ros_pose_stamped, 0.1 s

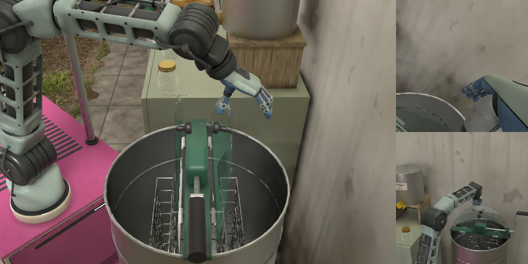R 825 239 1114, -1 0 -100, 69 73 0, 81, tips 13 -11 103, 18 89 104, 3 90 105, -11 90 102, -24 88 86. Camera 1245 -325 1591, -56 56 -61, 71 70 0
pose: {position: {x: 0.8254, y: 0.2388, z: 1.1143}, orientation: {x: -0.370, y: -0.929, z: 0.000, w: 0.003}}
gripper: {position: 0.0806}
thumb: {thumb_x: 0.0126, thumb_y: -0.0110, thumb_z: 0.1031}
index: {index_x: 0.0177, index_y: 0.0890, index_z: 0.1043}
middle: {middle_x: 0.0033, middle_y: 0.0896, middle_z: 0.1053}
ring: {ring_x: -0.0105, ring_y: 0.0899, ring_z: 0.1022}
little: {little_x: -0.0237, little_y: 0.0879, little_z: 0.0858}

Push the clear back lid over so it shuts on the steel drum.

pose: {position: {x: 0.8587, y: 0.2748, z: 1.0960}, orientation: {x: -0.370, y: -0.929, z: -0.001, w: 0.002}}
thumb: {thumb_x: 0.0125, thumb_y: -0.0103, thumb_z: 0.1033}
